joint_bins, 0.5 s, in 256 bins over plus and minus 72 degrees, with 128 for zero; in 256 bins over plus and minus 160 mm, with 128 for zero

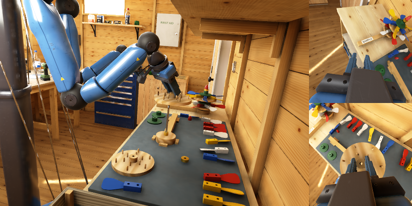R joints 9 11 125 22 -102 -23, 555 -207 259, 56 29 -78, 43 -90 -2, 28. L joints 20 -2 129 0 -84 14, 505 370 214, 64 23 -73, 50 -85 17, 26. Torso joints 796. Base. Camera 321 -977 432, 19 94 -27, 98 -18 8

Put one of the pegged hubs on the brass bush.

120 129 124 132 129 119 0 128 128 128 128 128 128 70 128 128 128 128
